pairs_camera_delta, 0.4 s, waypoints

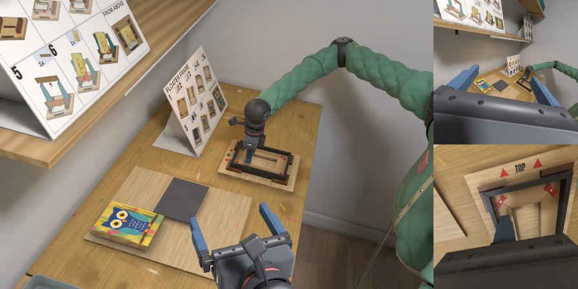R 117 54 1533, -9 80 60, 28 -55 78, 0. L 22 121 680, -31 -54 78, 95 -16 26, 110. Base. Camera 1008, 10 -80 -60

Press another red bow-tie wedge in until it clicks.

R: position x=-35 y=+7 z=+15 rotation rx=+0.1 ry=-0.2 rz=+0.2 | L: position x=+0 y=+0 z=+0 | base forward=+0 left=+0 turn_left=+0.0
